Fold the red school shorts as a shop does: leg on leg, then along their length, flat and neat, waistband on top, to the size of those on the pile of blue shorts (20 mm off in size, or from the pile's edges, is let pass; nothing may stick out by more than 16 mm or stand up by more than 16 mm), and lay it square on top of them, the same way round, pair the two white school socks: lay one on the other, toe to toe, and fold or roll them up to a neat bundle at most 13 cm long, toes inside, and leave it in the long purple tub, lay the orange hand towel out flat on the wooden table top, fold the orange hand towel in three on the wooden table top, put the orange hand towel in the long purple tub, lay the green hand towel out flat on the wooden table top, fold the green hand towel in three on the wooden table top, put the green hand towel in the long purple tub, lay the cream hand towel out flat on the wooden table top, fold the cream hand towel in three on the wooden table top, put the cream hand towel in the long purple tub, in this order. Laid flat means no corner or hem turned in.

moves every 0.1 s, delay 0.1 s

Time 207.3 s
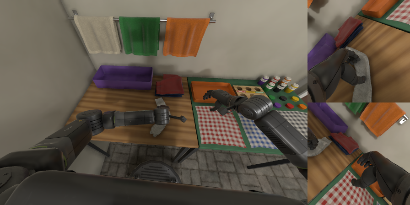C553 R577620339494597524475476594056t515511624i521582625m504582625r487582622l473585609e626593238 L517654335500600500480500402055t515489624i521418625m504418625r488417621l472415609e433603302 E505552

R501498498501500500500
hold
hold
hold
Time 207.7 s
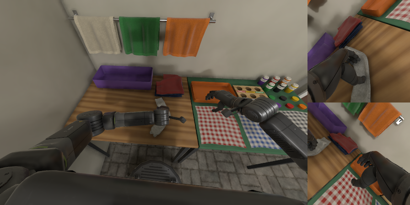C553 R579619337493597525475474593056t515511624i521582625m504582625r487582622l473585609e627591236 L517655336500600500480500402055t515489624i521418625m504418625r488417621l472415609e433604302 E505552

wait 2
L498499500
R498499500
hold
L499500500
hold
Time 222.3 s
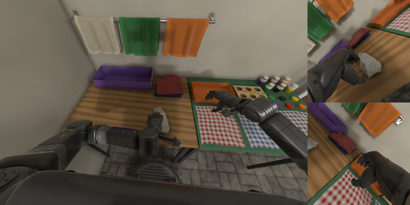C553 R579619337494597525475474593056t515511624i521582625m504582625r487582622l473585609e627591236 L507638316504598521481521404057t515489625i521417625m504418625r487417622l472415609e423609294 E505552

L505500522492490501500
L505503523492490501500
L505507523492489500500
L505512521493490500500
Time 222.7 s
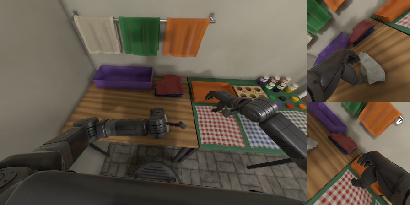C553 R579619337493597525475474593056t515511624i521582625m504582625r487582622l473585609e627591236 L509639325500600509495509401057t515489625i521417625m504418625r487417622l472415609e430609297 E505552

L504515518494492500500e512500503
L502515512496495500500
L500514506499497499500
L499514501500499499500
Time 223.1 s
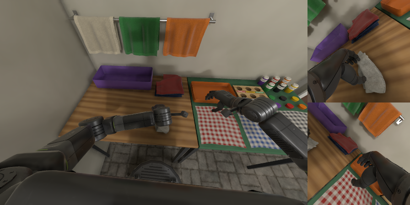C553 R579619337493597525475474593056t515511624i521582625m504582625r487582622l473585609e627591236 L511645332499600500507500400057t515489625i521417625m504418625r487417622l472415609e435609297 E505552

L499513499
L499512500
L499512500
L499510500
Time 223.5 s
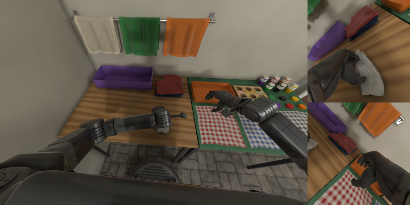C553 R579619337493597525475474593056t515511624i521582625m504582625r487582622l473585609e627591236 L511651332500600500508500400057t515489625i521417625m504418625r487417622l472415609e435611296 E505552

L499508499
L499504500
L499501500
Lt500499500
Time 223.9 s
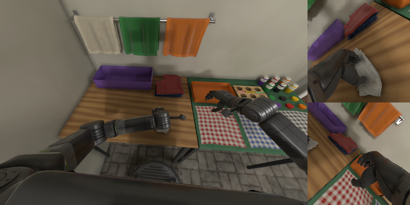C553 R579619337493597525475474593056t515511624i521582625m504582625r487582622l473585609e627591236 L511654332500600500508500400057t515489625i521417625m504418625r487417622l472415609e435612294 E505552

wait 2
L499502500t500497500i500503500m500503500r500503500l500502500
L499503500t500496500i500505500m500505500r500505500l500504500
Lt500496500m500505500r500505500
Lt500496500i500505500m500505500r500505500l500504500
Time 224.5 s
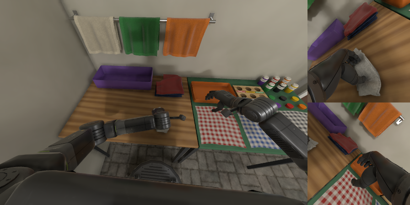C553 R579619337493597525475474593056t515511624i521582625m504582625r487582622l473585609e627591236 L511655333500600500508500400051t515488625i521421625m504422625r487421622l472419610e435612294 E505552

Lt500495500i500505500m500505500r500505500l500504500
Li500505500m500505500r500505500
L499501500t500495500i500505500m500505500r500505500l500504500
Lt500495500i500505500m500505500r500505500l500504500
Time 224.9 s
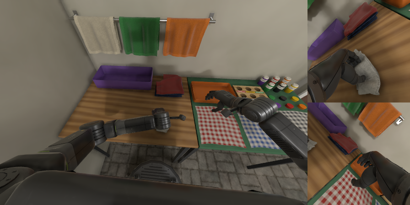C553 R579619337493597525475474593056t515511624i521582625m504582625r487582622l473585609e627591236 L511655333500600500508500400043t514485625i521427626m504427625r487427622l472423610e435612294 E505552

Lt501495500i500505500m500505500r500505500l500504500
Lt501494500i500506500m500505500r500505500l500504500
Lt501493500i500506500m500505500r500505500l500505500
Li500506500m500505500r500505500l500505500
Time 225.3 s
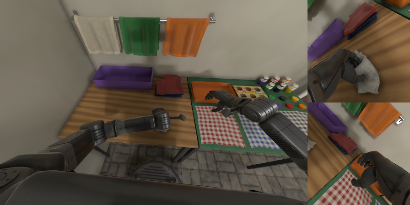C553 R579619337493597525475474593056t515511624i521582625m504582625r487582622l473585609e627591236 L511655333500600500508500400033t515482625i521434626m504433625r487433622l472429610e435612294 E505552

Lt500493500i500506500m500505500r500505500l501506500
Lt500492500i500506500m500505500r500506500l501506500
Lt500492500i500506500m500505500r500506500l500506500
Lt500491500i500507500m500505500r500506500l500506500
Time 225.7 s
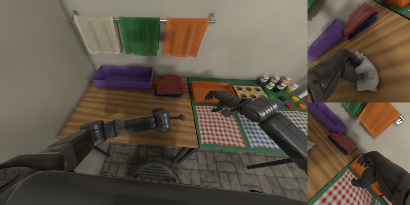C553 R579619337493597525475474593056t515511624i521582625m504582625r487582622l473585609e627591236 L511655333500600500508500400023t515477625i521439626m504439626r487439622l473435610e435612294 E505552

Lt500491499i500507499m500506499r500506500l500506500
Lt500490499i500508499m500506500r500506500l500506500
Lt501495499i500507499m500506500r500506500l500506500
Li500507499m500506500r500506500l500506500
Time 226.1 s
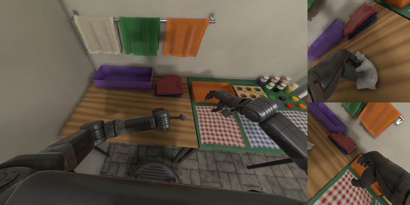C553 R579619337493597525475474593056t515511624i521582625m504582625r487582622l473585609e627591236 L511654333500600500508500400012t514472626i521446626m504445626r487447622l472444610e435612294 E505552

Li500507498m500507499r500506499l500506500
Lm500507499l500506499
Lt501486497i499506498m500504498
Lt502472492i498513495m501506496
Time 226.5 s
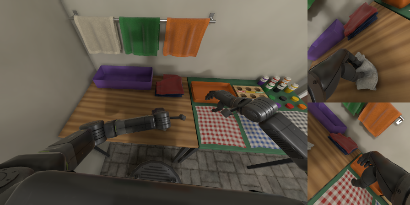C553 R579619337493597525475474593056t515511624i521582625m504582625r487582622l473585609e627591236 L511654333500600500508500400010t515474625i522449626m504449627r487453621l472451609e435612294 E505552

L499502499t504461484i497520491m501509494
Lt505459482i497522490m501511494
Lt505459482m501512494
Lm502513494
Lt505458481i496521489
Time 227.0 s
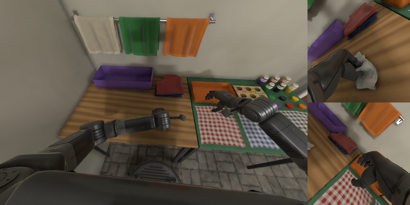C553 R579619337493597525475474593056t515511624i521582625m504582625r487582622l473585609e627591236 L511655333500600500508500400007t514471625i522450625m503448626r487453621l472451609e435612294 E505552

Lm500514493
hold
hold
Li496522489
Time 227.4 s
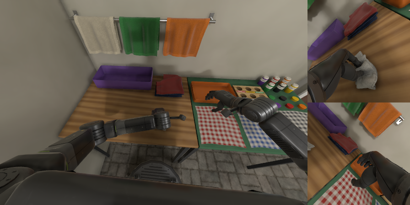C553 R579619337493597525475474593056t515511624i521582625m504582625r487582622l473585609e627591236 L511655333500600500508500400006t515470625i522450626m507447627r487453621l472451609e435612294 E505552

hold
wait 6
L498498500502500500500
L498494500503501500500
L499490501505502501500
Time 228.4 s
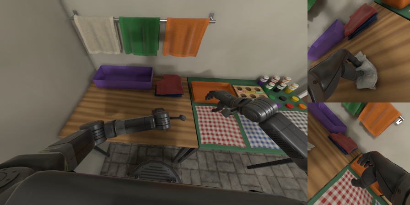C553 R579619337493597525475474593056t515511624i521582625m504582625r487582622l473585609e627591236 L511654332500600501508501400006t514470625i522449626m506447627r487453621l472451609e435612294 E505552

L500487501506502501500
L500485501508502500500e498494505
L499484502509503500500
L499484502510503500500
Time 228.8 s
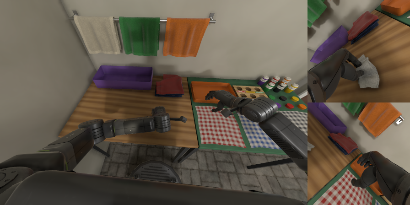C553 R579619337493597525475474593056t515511624i521582625m504582625r487582622l473585609e627591236 L511649333500599511505511401006t514469625i522449626m506447627r487453621l472451609e434611295 E505552

L499485502510504500500
L499486503511504500500
L499487504513504500500
L499488504514505500500
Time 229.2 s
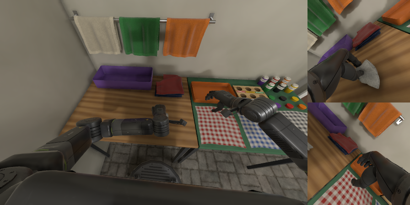C553 R579619337493597525475474593056t515511624i521582625m504582625r487582622l473585609e627591236 L511643335500597526499526403006t515469625i522449626m506447627r487453621l472451609e432609297 E505552

L499488504515505499500
L499489505515505499500e491496503
L498490506516506499500t505460482e491495503
L499491506516506498500e490496502
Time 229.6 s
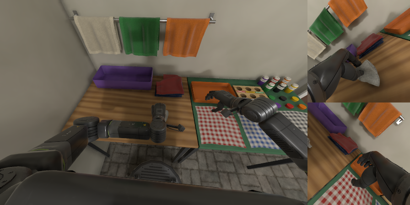C553 R579619337493597525475474593056t515511624i521582625m504582625r487582622l473585609e627591236 L511637338504588548492548413006t515469625i522448626m506446628r487453621l472451609e428607298 E505552

L498492506516506498500
L498494506515505498500
L498495507515505498500
L499496506514505497500
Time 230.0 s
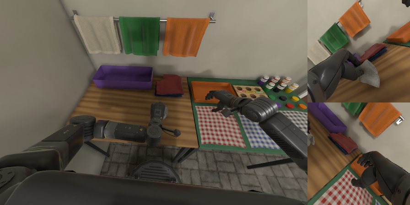C553 R579619337493597525475474593056t515511624i521582625m504582625r487582622l473585609e627591236 L511634341510576564488564424006t515468625i522448626m506446628r487453621l472451609e424606297 E505552

L499497506512505497500
L499498506511504498500
L498499505509503498500e497497501
L499499502506502498500
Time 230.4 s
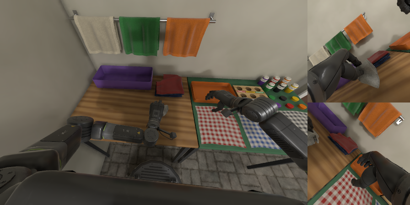C553 R579619337493597525475474593056t515511624i521582625m504582625r487582622l473585609e627591236 L511633344517563576486578438006t515468625i522448626m506446628r487453621l472451609e422606297 E505552

hold
hold
hold
hold
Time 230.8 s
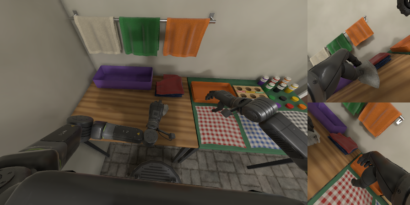C553 R579619337493597525475474593056t515511624i521582625m504582625r487582622l473585609e627591236 L512633345519561577486579440006t515468625i522447626m506446628r487453621l472451609e421606297 E505552

hold
hold
hold
hold
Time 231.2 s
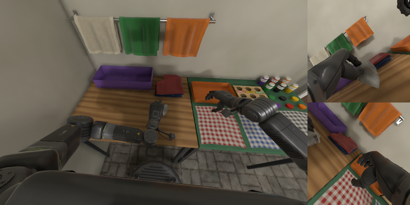C553 R579619337493597525475474593056t515511624i521582625m504582625r487582622l473585609e627591236 L512633345519561577486579440006t515468625i522447626m506446628r487453621l472451609e421606297 E505552

hold
hold
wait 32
L499501500503501500500
L498502499506501499500
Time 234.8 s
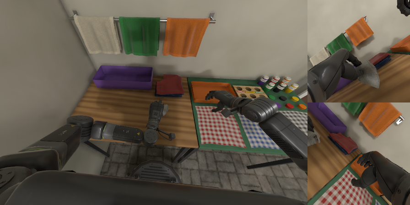C553 R579619337493597525475474593056t515511624i521582625m504582625r487582622l473585609e627591236 L512633345519561577486579440006t515468625i522447626m506446628r487453621l472451609e421606297 E505552

L498504497508501498500
L498504496509502497500
L498505495509503497500
L498505494509503497500
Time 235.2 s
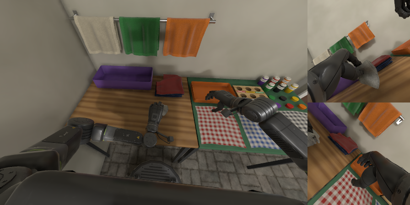C553 R579619337493597525475474593056t515511624i521582625m504582625r487582622l473585609e627591236 L511634344522552583487586450006t515468625i522447626m506446628r487453621l472451609e422607295 E505552

L498506493509502498500
L498506493507502498500
L497507492505503499500
L497507490502503499500
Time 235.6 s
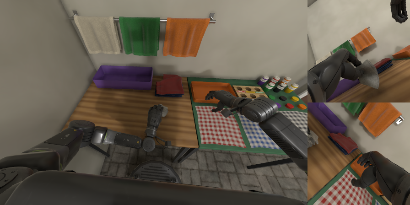C553 R579619337493597525475474593056t515511624i521582625m504582625r487582622l473585609e627591236 L511637341527541587488591461006t515467625i522447626m506445628r487453621l472451609e422610293 E505552

L496508488501503500500e498501498
L496509486500503500500
L496509485500503500500
L496510483500503500500
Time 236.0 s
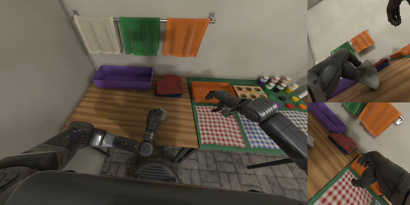C553 R579619337493597525475474593056t515511624i521582625m504582625r487582622l473585609e627591236 L510640336530541586487591461006t515467625i522447626m506445628r487453621l472451609e421610292 E505552

L495509484499502500500
L495508484498502501500
L495508485496502501500
L496507486495502502500
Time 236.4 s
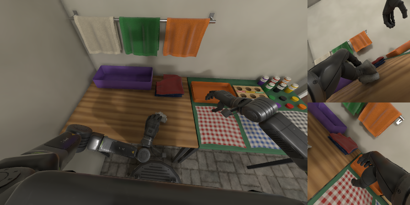C553 R579619337493597525475474593056t515511624i521582625m504582625r487582622l473585609e627591236 L508645328533544584484590459006t515467625i522447626m506446628r487453621l472451609e418612288 E505552

L497506487494502502500e494498499
L497505488495502502500
L496505490495501502500
L496505491495501502500
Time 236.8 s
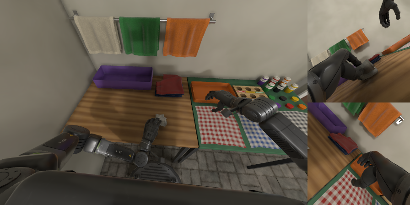C553 R579619337493597525475474593056t515511624i521582625m504582625r487582622l473585609e627591236 L507648323533551579480586453006t516468625i522447626m506446628r487453621l472451609e416612287 E505552

L497503492495501502500
L498503493496501502500
L498502494496501502500
L498502496497500501500
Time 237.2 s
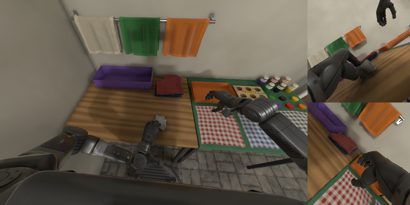C553 R579619337493597525475474593056t515511624i521582625m504582625r487582622l473585609e627591236 L507649320533556576478583448006t516468625i522447626m506446628r487453621l472451609e414611287 E505552

L498501498498500501500
hold
hold
hold
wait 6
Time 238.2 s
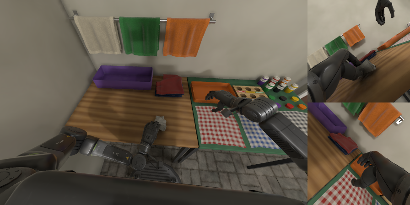C553 R579619337493597525475474593056t515511624i521582625m504582625r487582622l473585609e627591236 L506650319532559574476581446006t516468625i522447626m506446628r487453621l472451609e413611286 E505552

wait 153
L499494501
L499489502
L499485503500499500500
L498484503e497494506
L497481504499498500500e496493506
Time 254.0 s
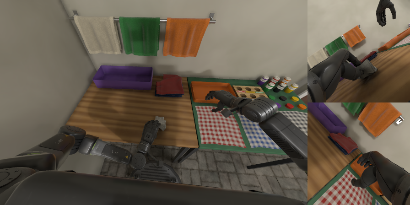C553 R579619337493597525475474593056t515511624i521582625m504582625r487582622l473585609e627591236 L506646320532559574477581446006t516468625i522447626m506446628r487453621l472451609e412610287 E505552

L496480505499498500500e495493505
L495479507500497500500e495494504
L493478508500497500500e495493505
L492478509499496500500e495493505
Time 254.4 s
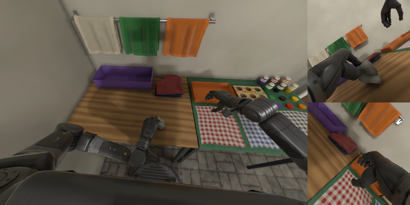C553 R579619337493597525475474593056t515511624i521582625m504582625r487582622l473585609e627591236 L505639322529560575478580444006t516468625i522447626m506446628r487453621l472451609e411608289 E505552

L491479510499495500500e496493504
L489479513499494500500
L485479515500493500500
L481480517499492500500
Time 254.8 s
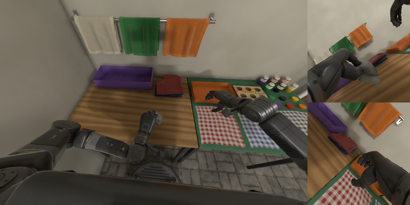C553 R579619337493597525475474593056t515511624i521582625m504582625r487582622l473585609e627591236 L501629327523561576482579442006t516468625i522447626m506446628r487453621l472451609e408604291 E505552

L477481518499490500500
L476482519499489500500e492491504
L474483520499489500500e491490504
L474485520499489500500e491490503
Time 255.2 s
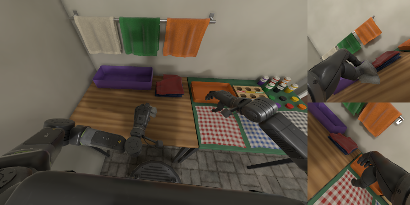C553 R579619337493597525475474593056t515511624i521582625m504582625r487582622l473585609e627591236 L491621335512562577491578439006t515468625i522448626m506446628r487453621l472451609e404600292 E505552

L473487520499489500500
L474488519499489500500
L476490518499490500500
L479492516499492500500
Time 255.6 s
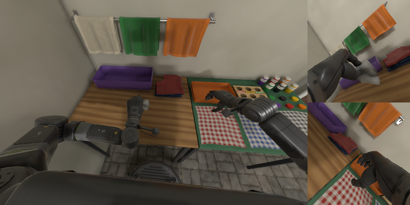C553 R579619337494597525475474593056t515511624i521582625m504582625r487582622l473585609e627591236 L480616343501564577500577436006t515468625i522448626m506446628r487453621l472451609e401597292 E505552

L483494513500493500500
L489496507
L495498502500498501500
L499499500
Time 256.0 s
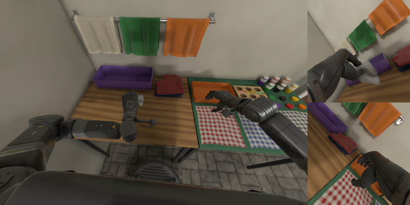C553 R579619337493597525475474593056t515511624i521582625m504582625r487582622l473585609e627591236 L474614347494564577505577436006t515468625i522448626m506446628r487453621l472451609e399596292 E505552

Le501497503
hold
hold
hold
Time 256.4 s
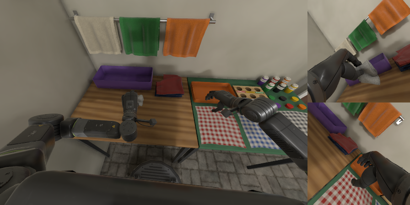C553 R579619337493597525475474593056t515511624i521582625m504582625r487582622l473585609e627591236 L474615347494564576505577436006t515468625i522448626m506446628r487453621l472451609e399595293 E505552

hold
hold
hold
hold
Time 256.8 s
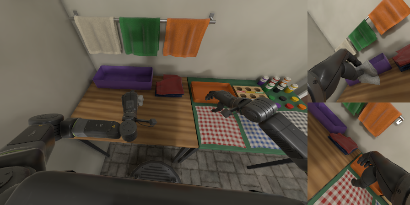C553 R579619337493597525475474593056t515511624i521582625m504582625r487582622l473585609e627591236 L474615347494564576505577436006t515468625i522448626m506446628r487453621l472451609e399595293 E505552

Le500505496
L500499499e499514487
L500500499e500522479
Le501525475
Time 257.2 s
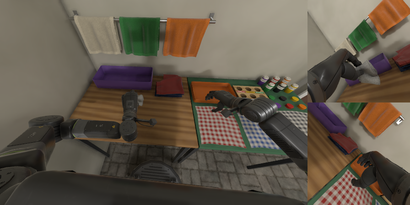C553 R579619337493597525475474593056t515511624i521582625m504582625r487582622l473585609e627591236 L474614347494564576505577436006t515468625i522448626m506446628r487453621l472451609e399600288 E505552

Le502525474
Le504523474
L500499500e506523473
Le508523472
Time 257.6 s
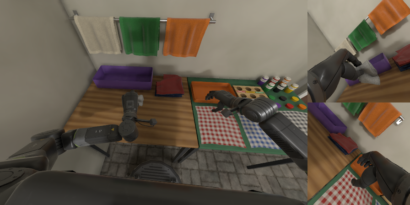C553 R579619337493597525475474593056t515511624i521582625m504582625r487582622l473585609e627591236 L474614347494564576505577436006t515468625i522448626m506446628r487453621l472451609e401610278 E505552

L499500500500500499500e510523471
Le508516479
hold
hold
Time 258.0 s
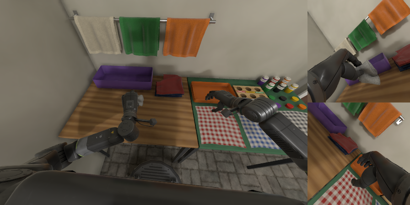C553 R579619337493597525475474593056t515511624i521582625m504582625r487582622l473585609e627591236 L474614347494565576506576436006t515468625i522448626m506446628r487453621l472451609e404616270 E505552

hold
hold
hold
B502501499
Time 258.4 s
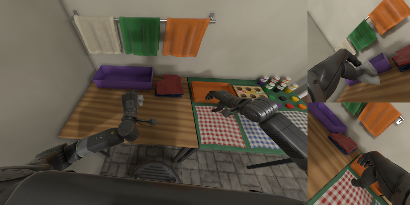C553 R579619337493597525475474593056t515511624i521582625m504582625r487582622l473585609e627591236 L474614347494564576506577436006t515468625i522448626m506446628r487453621l472451609e404616269 E505552

B503502498
B504503497
B505504496
B507505495
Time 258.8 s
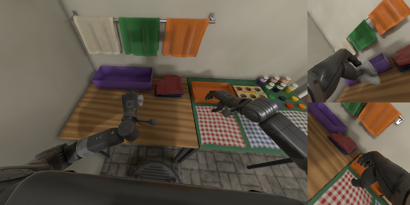C553 R579619337493597525475474593056t515511624i521582625m504582625r487582622l473585609e627591236 L474614347494564576506577436006t515468625i522448626m506446628r487453621l472451609e404616270 E505552

B508505494
B508505494
B508506494
B508506494
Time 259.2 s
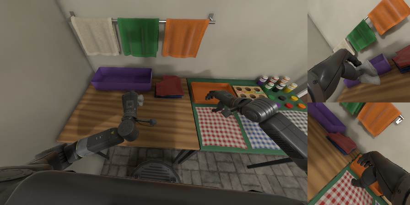C553 R579619337493597525475474593056t515511624i521582625m504582625r487582622l473585609e627591236 L474614347494564576506577436006t515468625i522448626m506446628r487453621l472451609e404616270 E505552

B508506494
B508506494
B508506494
B508505495
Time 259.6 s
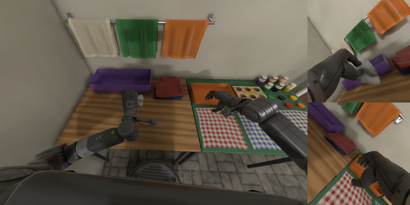C553 R579619337493597525475474593056t515511624i521582625m504582625r487582622l473585609e627591236 L474614347494564576506577436006t515468625i522448626m506446628r487453621l472451609e404616270 E505552

B507504495
B505504496
B504503497
B503502498
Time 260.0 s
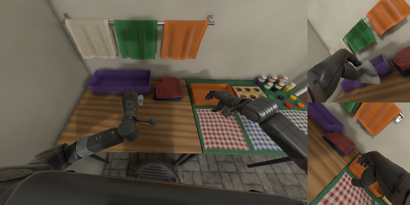C553 R579619337493597525475474593056t515511624i521582625m504582625r487582622l473585609e627591236 L474614347494564576506576436006t515468625i522448626m506446628r487453621l472451609e404616269 E505552

hold
B501501499
B502501499
B503502498
